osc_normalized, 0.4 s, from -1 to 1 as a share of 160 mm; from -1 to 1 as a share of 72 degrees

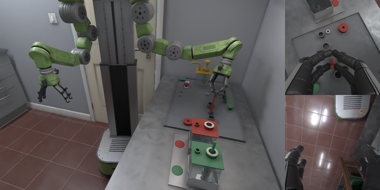R 373 -265 972, 0 0 -100, 0 100 0, 126, tips 18 -74 147, 18 74 147, -18 74 147, -18 -74 147. L 277 614 977, 33 -28 -90, -64 -77 0, 0, tips 19 6 146, 18 -7 146, -18 -11 147, -18 11 147. Base. Camera 1124 243 1454, -85 -4 -52, -4 100 -1

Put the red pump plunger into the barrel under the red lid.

[0.000, 0.000, 0.000, 0.000, 0.000, 0.000, -1.00, 0.000, 0.000, 0.000, 0.000, 0.000, 0.000, 0.000, 0.000, 0.000, 0.000, 0.000, 0.000, 0.066, -0.027, 0.437, 0.047, -0.033, -0.019, 1.00, 0.000, 0.000, 0.000, 0.000, 0.000, 0.000, 0.000, 0.000, 0.000, 0.000, 0.000, 0.000, 0.000, 0.000, 0.000]
